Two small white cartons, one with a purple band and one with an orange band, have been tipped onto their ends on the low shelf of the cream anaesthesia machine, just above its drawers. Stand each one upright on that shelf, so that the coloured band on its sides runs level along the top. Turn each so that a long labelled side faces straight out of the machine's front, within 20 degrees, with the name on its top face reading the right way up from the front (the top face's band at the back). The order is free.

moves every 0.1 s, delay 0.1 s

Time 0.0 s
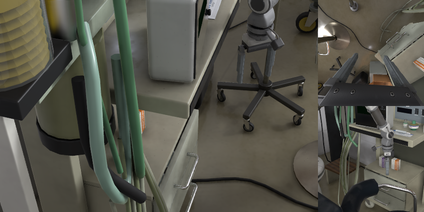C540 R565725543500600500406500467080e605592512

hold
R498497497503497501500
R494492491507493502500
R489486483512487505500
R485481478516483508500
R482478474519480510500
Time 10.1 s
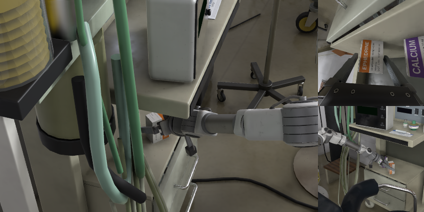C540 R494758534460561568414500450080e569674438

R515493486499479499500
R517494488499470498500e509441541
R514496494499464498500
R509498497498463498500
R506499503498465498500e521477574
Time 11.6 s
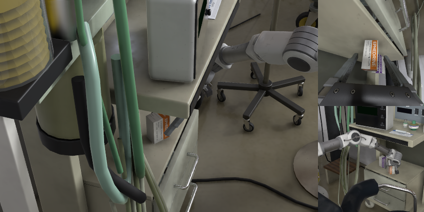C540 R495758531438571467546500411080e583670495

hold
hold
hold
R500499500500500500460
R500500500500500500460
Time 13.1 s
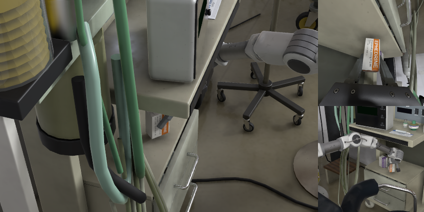C540 R493753530436568463550500413038e583671496

hold
hold
R501500501507493503500
R502501503515486507500
R504501505523478512500
R505501506528472515500
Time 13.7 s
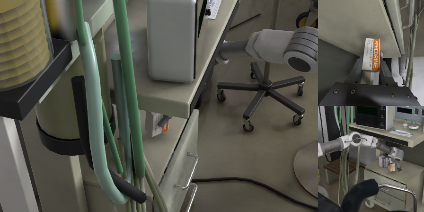C540 R493752530436567463558510419038e584670496

R505500507533468516500
R504501507535466517500
R505501508536465517500
R506501508535465517500
R506500508535465517500
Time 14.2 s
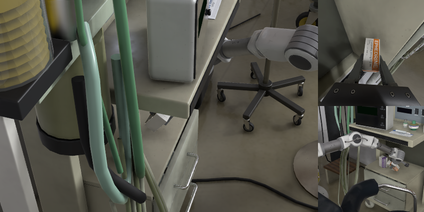C540 R495753534436568465576561478038e584670498

R505501508535465516500
R505501508536464516500
R505501508536464516500
R505501508535464516500
R505501507535464516500
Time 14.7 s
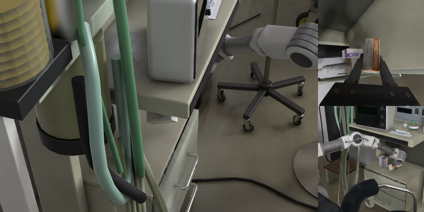C540 R498753538436570467543567560038e586669499

R506502507535464516500
R506504508535464515500
R505509508532467513500
R504514506528471512500
R504517504519480508500
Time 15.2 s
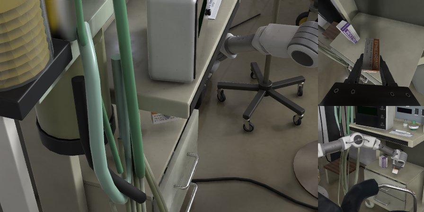C540 R501755542436571469478521595038e587670501

R503516503511489505500
R501514502505495502500
R500511501502498501500
R500506500
hold
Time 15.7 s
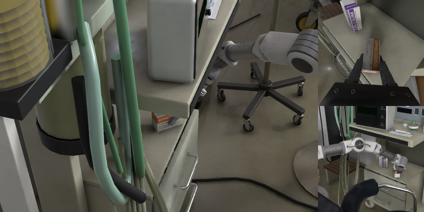C540 R502763543436571470458500591038e588676503

R500500500500500500500
hold
hold
R500501500500500500519
hold
hold
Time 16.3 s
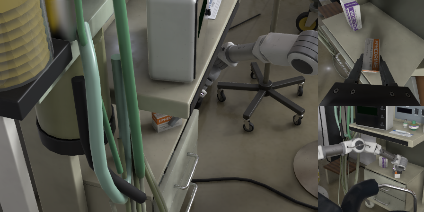C540 R502763543436571470457500590044e588677503

hold
R505500502
R514501505
R521503510
R522504512500501500500
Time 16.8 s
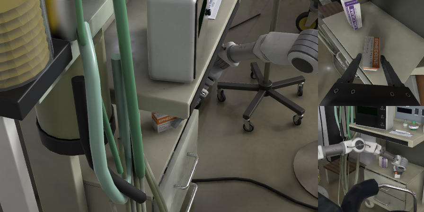C540 R504764544436571470458500591057e589676504

R515503515500504500500
R505500517500507500500
R497501520500511500500
R495500523500516500500
R493500524500520500500
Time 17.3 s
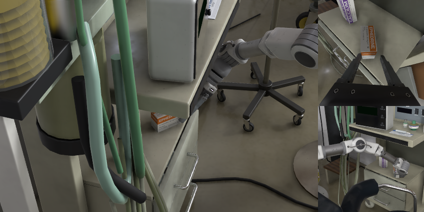C540 R509765552433571476466500594058e591674507

R491499523500522500500
R490501519500520500500
R491500514500516500500
R494500509500511500500
hold
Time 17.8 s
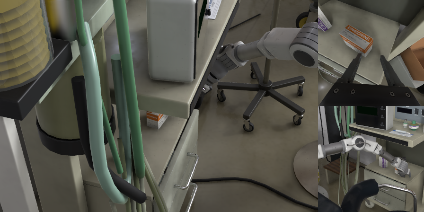C540 R505765562429571498498501600058e589672504

R499500501
hold
hold
R510498499500502500522
R518494494501504501500
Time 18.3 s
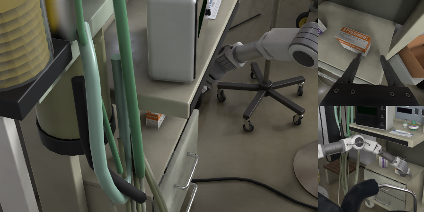C540 R504765563429571502503500600057e589672503

R512490477501507502500
R499490457500509503500
R488491443500510503500
R483492441500511502500
R479492440501511502500
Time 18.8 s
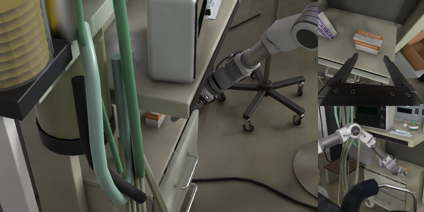C540 R507760549427567511516500599079e586653496

R478491441501511502500
R479492442501510503500
R478491443501510503500
R479492445501510503500
R481492449501510503500
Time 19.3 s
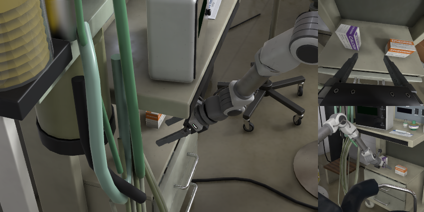C540 R497756519428564525533500594079e576645467

R486495461501508502500
R489496472501505501500
R495498487
R498499495500501500500
hold
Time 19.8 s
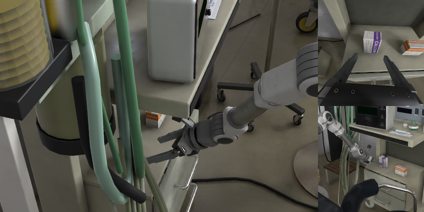C540 R491754501429562534543500590079e574646443

hold
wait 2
R492502505
R483504509
R475506513
R472506514
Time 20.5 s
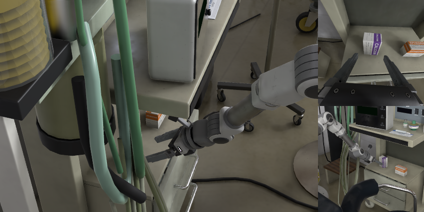C540 R488754503429562535544500590079e573648445

R473506514
R476506512
R480505510
R484504509
R491503504
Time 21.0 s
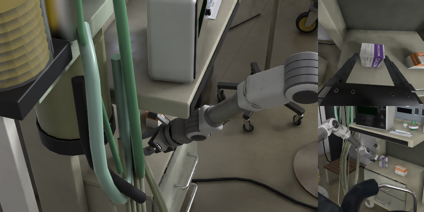C540 R475757509430562535544500590079e570658453

R497501502
hold
hold
hold
R500500500500500500475
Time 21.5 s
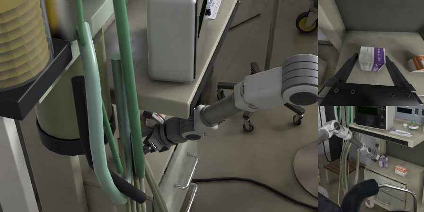C540 R473758510429562535544500590079e570660454

hold
hold
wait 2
R500500500500500500494
R502498499500502500500
R505493499500505500500
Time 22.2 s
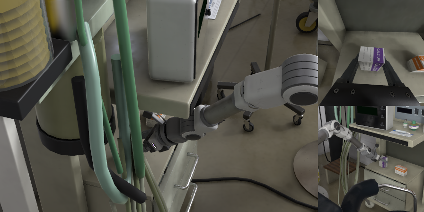C540 R473758510429562535544500590059e570660454

R510491497500512500500
R518495496500520500500
R521499493500523500500
R521500494501523500500
R516502496501518500500
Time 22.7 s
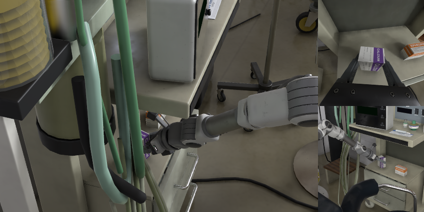C540 R479756508439562549563501577059e570662436

R509507496501511500500
R504507499
R502505499500502500500
hold
hold
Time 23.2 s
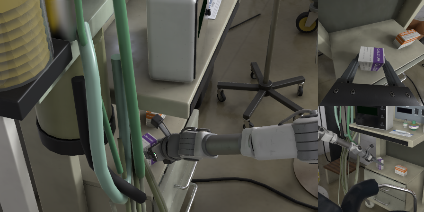C540 R484758507449562560576500565059e572672424

hold
R500500500500500500521
hold
hold
hold
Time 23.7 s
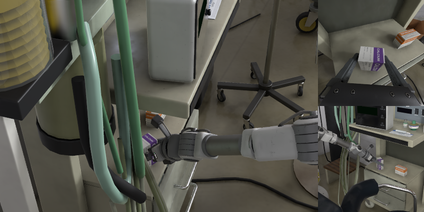C540 R484758507449562560576500564079e572672424

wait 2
R503499497500497500500
R509496490500493500500
R516494488500485500500
R519494488499475499500
R518496493499467498500e504440568
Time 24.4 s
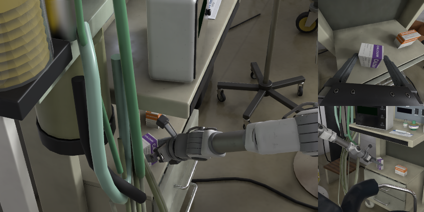C540 R487757504443562555570500572080e572664424

R511497496498464498500
R507498501498464498500
R505498504498465498500
R503500506499465497500
R500500507499466497500
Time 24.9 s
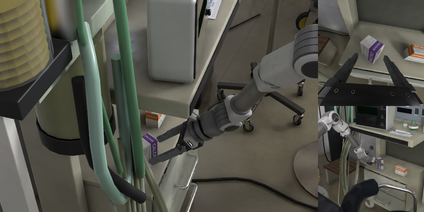C540 R493755503425564514519500598080e575644459

R497501508500465497500e510517547
R494502509500462497500e503533535
R490505506501463496500
R486508499501468496500
R483508493501476497500
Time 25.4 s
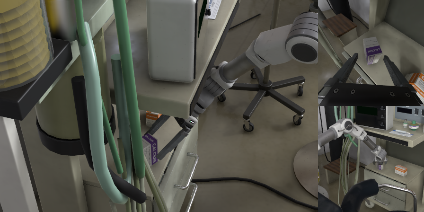C540 R490756506434568469458500591080e578654482

R485507492501484498500
R488503493501491500500
hold
hold
hold
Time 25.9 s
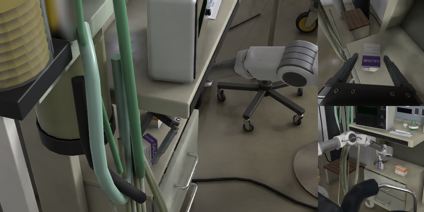C540 R484758502446571454435500576080e577672485

hold
R500500500500500500460
R500500500500500500460
R500500500500500500460
R500500500500500500470
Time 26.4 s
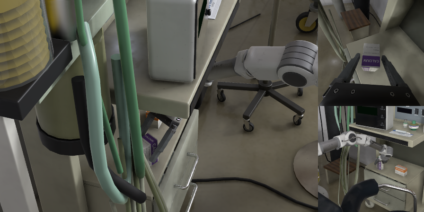C540 R484758502446571454435500576060e577672485

hold
hold
R500499500
R499492499498500503500
R498486499495500506500
R499483500494500507500
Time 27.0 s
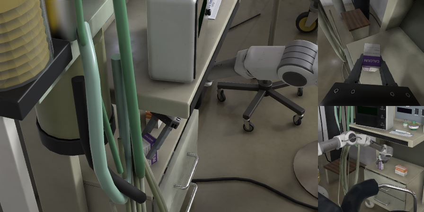C540 R484757502445570454435500576038e577671485

R499486499495500506500
R499490499
R500496500
hold
hold
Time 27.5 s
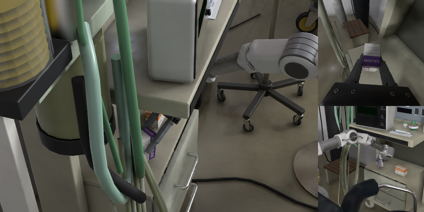C540 R483751502440562449435500576038e579668488

hold
R500500500494508495500
R501500500487516489500
R502501501479526483500
R503502501474533479500
R503501501469538477500
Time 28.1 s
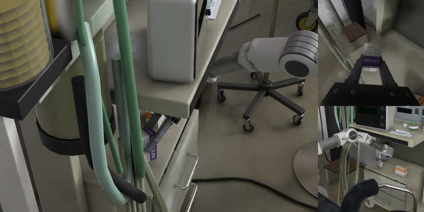C540 R484752502439563452453521586038e578666487

R502501501468539476500
R502501502467540477500
R503501501467541477500
R504501501466542478500
R503501501466542479500
